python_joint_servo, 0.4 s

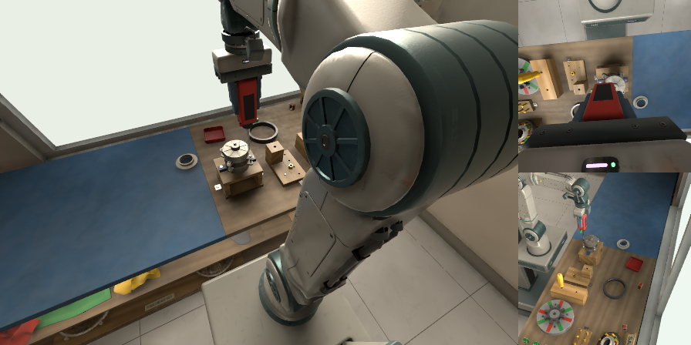R joints 1 -6 -3 96 -1 91 -4, 398 -27 316, -2 -1 -100, 0 100 -1, 42. Torso joints 368. Camera -6 119 576, 59 -26 -76, -41 -91 0
arm.servo_j([0.014, -0.113, -0.051, 1.682, -0.018, 1.596, -0.066])
arm.gripper.move(0.042)
torso.move(0.368)

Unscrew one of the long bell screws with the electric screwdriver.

arm.servo_j([-0.049, -0.108, 0.038, 1.656, -0.004, 1.619, 0.084])
arm.gripper.move(0.032)
